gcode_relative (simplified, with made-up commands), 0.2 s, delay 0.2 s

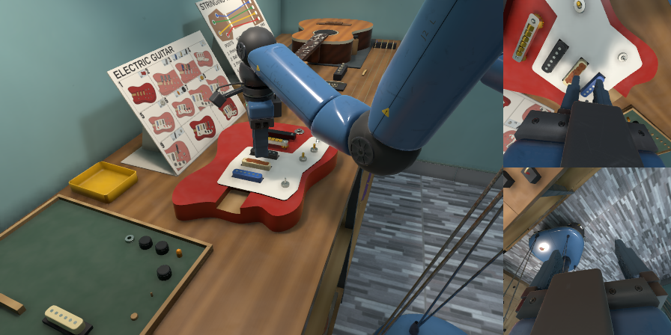R 357 -382 118, 0 0 -100, -5 -100 0, 94. L 507 134 116, 0 0 -100, -79 62 0, 27. Base. Camera 8 630 529, 61 -57 -55, -70 -71 -4

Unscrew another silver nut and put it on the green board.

T2 G91 G1 X-11.4 Y-47.3 Z-0.4 A-0.3 B0.1 C-22.5 S26.9
